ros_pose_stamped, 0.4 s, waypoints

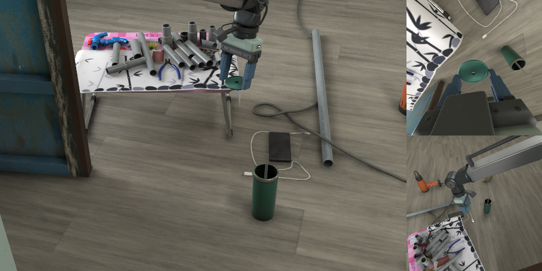R 504 756 291, -16 -20 -97, 79 -61 0, 62. Camera 436 -572 1141, -1 79 -62, 100 1 0
pose: {position: {x: 0.5044, y: 0.7558, z: 0.2915}, orientation: {x: 0.889, y: 0.439, z: -0.116, w: 0.055}}
gripper: {position: 0.0621}

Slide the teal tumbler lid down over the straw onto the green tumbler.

pose: {position: {x: 0.5531, y: 0.6486, z: 0.2729}, orientation: {x: 0.968, y: 0.215, z: -0.129, w: 0.028}}
gripper: {position: 0.0572}
